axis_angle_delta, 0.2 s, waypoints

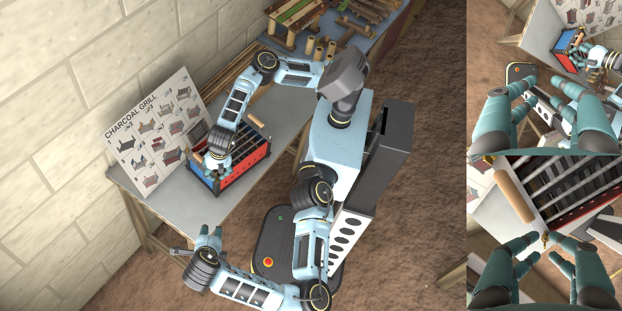R 388 146 967, 8 -5 -100, -86 -50 -5, 13, tips 19 -15 131, 19 14 131, -19 15 131, -19 -14 131. L 301 433 1100, 13 -63 -77, 14 -75 64, 20, tips 19 18 131, 19 -18 131, -19 -18 131, -19 18 131. Base. Camera 142 840 2157, 15 -54 -83, -95 -31 3

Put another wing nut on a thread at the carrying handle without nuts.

right position: 0.1 0.0 1.3; rotation: 0.01 0.17 0.98 13.9; thumb: 0.0 0.0 0.0; index: 0.0 0.0 0.0; middle: 0.0 0.0 0.0; ring: 0.0 0.0 0.0
left position: 0.0 0.0 0.0; gripper: 2.0; index: 0.0 0.0 0.0; middle: 0.0 0.0 0.0; ring: 0.0 0.0 0.0
base: 0.0 0.0 0.0
